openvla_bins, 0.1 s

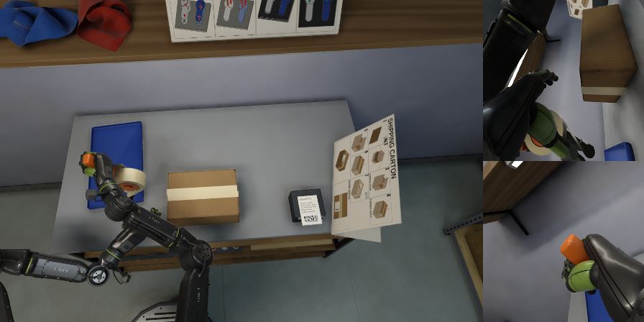R -521 -5 1006, -93 -22 31, 28 -95 17, 0, tips 15 60 105, 20 37 72, 5 40 65, -10 33 63, -17 25 73. L -358 204 1123, 1 -68 74, -89 34 32, 96, tips 15 30 112, 21 -123 113, 4 -124 114, -13 -124 110, -29 -120 90. Base. Camera 1237, 1 -44 -90

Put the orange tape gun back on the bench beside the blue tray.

128 128 129 128 128 128 0 128 128 128 128 128 128 128 128 128 128 128 128 128 128 128 124 124 126 137 119 134 255 128 128 128 128 128 128 128 128 128 128 128 128 128 128 128 128 128 128
